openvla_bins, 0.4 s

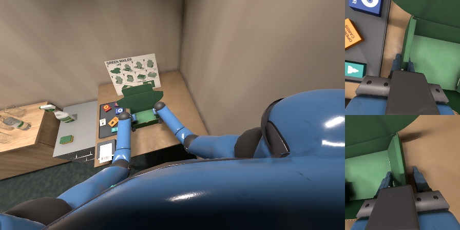R -113 -18 967, -14 15 98, 96 -23 17, 56. L -329 41 951, -12 11 99, 96 -25 14, 13. Base. Camera 869, 0 -50 -87

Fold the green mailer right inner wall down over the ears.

131 127 135 139 129 128 44 128 128 128 128 128 128 11 128 128 128
